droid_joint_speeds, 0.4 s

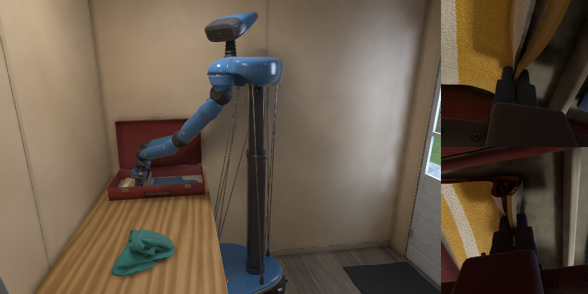R joints -2 33 45 1 -66 83, 660 -189 45, 21 3 -98, -97 -15 -21, 7. L joints -24 39 34 -7 -63 -55, 631 0 43, 21 3 -98, -97 -14 -21, 6. Torso joints 784. Base. Camera 34 1678 785, 4 -96 -27, -100 -3 -2

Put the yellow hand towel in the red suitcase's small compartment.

[0.00, -0.01, -0.01, 0.00, -0.01, 0.00, 1.00, 0.00, 0.01, -0.04, 0.02, 0.01, 0.00, 1.00, 0.000, 0.000, 0.000, 0.000]
